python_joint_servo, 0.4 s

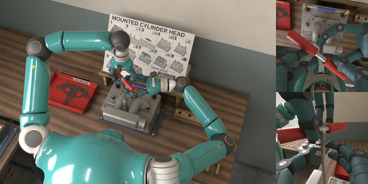R joints 58 50 -36 104 147 -55 20, 393 6 343, -28 96 0, 96 28 1, 22, tips 0 -20 145, 12 19 147, -12 19 147. L joints 129 45 -79 95 -58 94 -11, 388 13 387, 0 1 -100, 1 -100 -1, 35, tips 0 28 145, 12 -33 147, -12 -15 144. Torso joints 471. Base. Camera -427 -299 1531, 55 17 -82, 27 -96 -2
right.servo_j([1.005, 0.874, -0.634, 1.819, 2.563, -0.963, 0.349])
right.gripper.move(0.022)
right.move_thumb(0.000, -0.020, 0.145)
right.move_index(0.012, 0.019, 0.147)
right.move_middle(-0.012, 0.019, 0.147)
left.servo_j([2.247, 0.790, -1.377, 1.658, -1.014, 1.646, -0.192])
left.gripper.move(0.035)
left.move_thumb(0.000, 0.028, 0.145)
left.move_index(0.012, -0.033, 0.147)
left.move_middle(-0.012, -0.015, 0.144)
torso.move(0.471)
base.move(0.000, 0.000, 0.000)

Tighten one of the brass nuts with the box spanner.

right.servo_j([1.005, 0.874, -0.634, 1.818, 2.563, -0.963, 0.348])
right.move_middle(-0.012, 0.018, 0.147)
left.servo_j([2.275, 0.799, -1.417, 1.658, -0.994, 1.623, 0.064])
left.gripper.move(0.026)
left.move_thumb(0.000, 0.022, 0.145)
left.move_index(0.012, -0.022, 0.145)
left.move_middle(-0.012, -0.020, 0.146)
